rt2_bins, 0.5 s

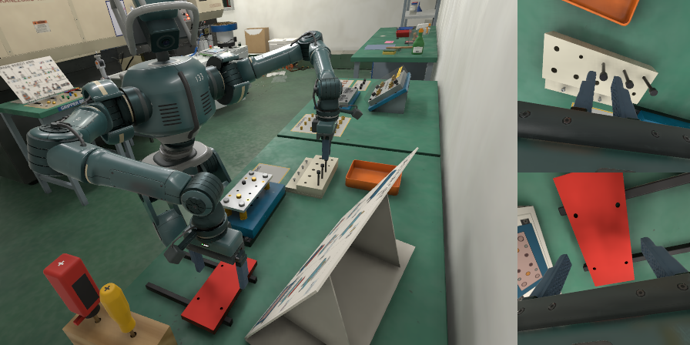R 564 -217 65, -1 1 -100, -92 -38 0, 100. L 446 288 106, 0 0 -100, 48 -88 0, 23. Base. Camera 963 -400 565, -67 53 -52, 65 75 -9

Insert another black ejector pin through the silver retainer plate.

0 128 128 128 128 128 128 24 128 128 120 128 128 128 202 128 128 128
